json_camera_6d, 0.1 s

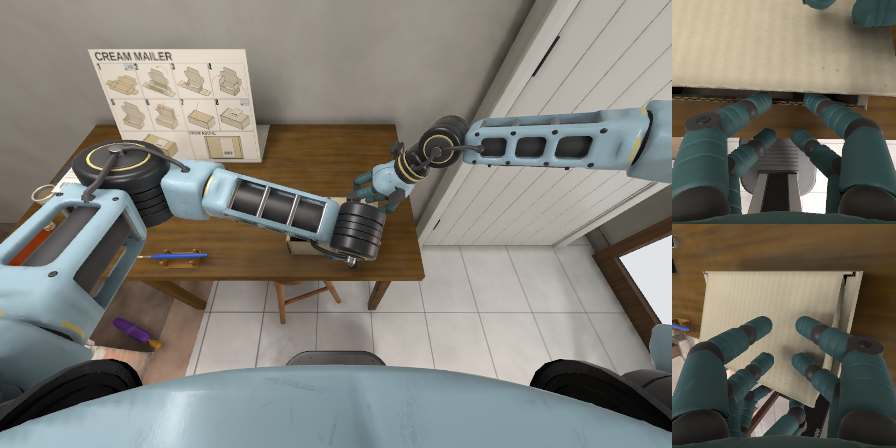R 63 -47 569, -50 38 78, 87 29 41, 18, tips 19 -17 131, 19 17 131, -19 15 130, -19 -17 131. L 29 54 561, -1 20 98, 100 0 1, 26, tips 19 24 134, 19 -18 131, -19 -15 131, -19 15 131. Base. Head 0 58. Camera 580, 0 -53 -85
{"right": {"position": [0.063, -0.047, 0.569], "rotation": [0.066, -0.879, 0.472, 0.866, 0.286, 0.411], "gripper": 0.018, "thumb": [0.019, -0.017, 0.131], "index": [0.019, 0.017, 0.131], "middle": [-0.019, 0.015, 0.130], "ring": [-0.019, -0.017, 0.131]}, "left": {"position": [0.029, 0.054, 0.561], "rotation": [-0.002, -0.980, 0.198, 1.000, -0.001, 0.006], "gripper": 0.026, "thumb": [0.019, 0.024, 0.134], "index": [0.019, -0.018, 0.131], "middle": [-0.019, -0.015, 0.131], "ring": [-0.019, 0.015, 0.131]}, "base": [0.000, 0.000, 0.000], "head": [0.001, 1.012]}

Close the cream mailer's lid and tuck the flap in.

{"right": {"position": [0.063, -0.040, 0.575], "rotation": [0.067, -0.877, 0.475, 0.865, 0.288, 0.410], "gripper": 0.018, "thumb": [0.019, -0.016, 0.131], "index": [0.019, 0.017, 0.131], "middle": [-0.019, 0.018, 0.132], "ring": [-0.019, -0.017, 0.131]}, "left": {"position": [0.028, 0.056, 0.568], "rotation": [-0.008, -0.978, 0.210, 1.000, -0.008, 0.002], "gripper": 0.030, "thumb": [0.020, 0.019, 0.132], "index": [0.019, -0.025, 0.134], "middle": [-0.019, -0.015, 0.131], "ring": [-0.019, 0.015, 0.131]}, "base": [0.000, 0.000, 0.001], "head": [-0.001, 1.010]}
